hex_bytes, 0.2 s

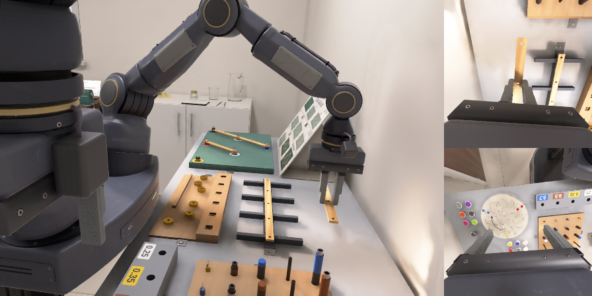R -124 175 204, 0 100 0, 13 0 99, 110. L 254 325 652, 0 100 0, -98 0 19, 17. Base. Camera 430, 1 31 95, 100 -4 0

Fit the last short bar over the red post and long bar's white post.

80080080080080080000064E9BE8048157FD90EFFF800800800
